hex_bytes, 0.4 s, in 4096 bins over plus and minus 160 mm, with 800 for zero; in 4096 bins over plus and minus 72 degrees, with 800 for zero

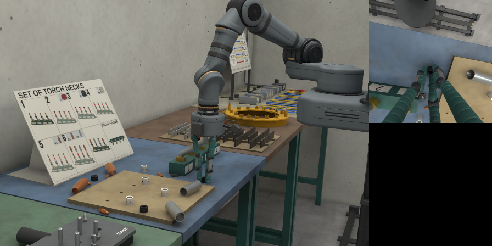R 78 469 1434, 0 100 0, 49 0 -87, 18. Base. Camera 475, 1 21 98, 100 -3 0

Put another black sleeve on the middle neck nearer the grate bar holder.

8057FE6CB8007FF808E4B800800800
